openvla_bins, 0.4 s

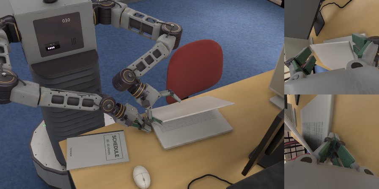R 22 145 1395, 76 47 46, -65 62 44, 0. L 111 73 1249, 78 56 28, -60 80 9, 112. Camera 1013, 0 -77 -63

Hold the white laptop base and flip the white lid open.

128 128 128 128 128 128 0 128 128 128 128 128 128 255
